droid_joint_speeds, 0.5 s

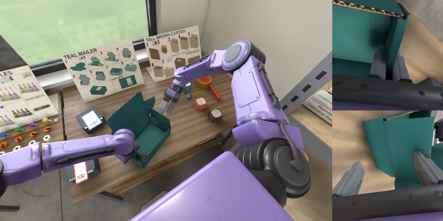R joints 106 39 23 73 24 -81 -21, 488 -267 118, -27 68 -68, -25 63 74, 94. L joints 87 10 59 99 -84 -73 138, 392 -11 43, 9 3 -100, -38 93 0, 13. Torso joints 837. Base. Head -32 54. Camera 111 -39 743, 49 -31 -81, -53 -85 0

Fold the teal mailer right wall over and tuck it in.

[-0.04, -0.08, 0.02, 0.22, -0.07, 0.35, -0.11, 0.25, 0.00, 0.00, 0.00, 0.00, 0.00, 0.00, 0.00, 1.00, 0.000, 0.000, 0.000, 0.000, 0.00, 0.00]
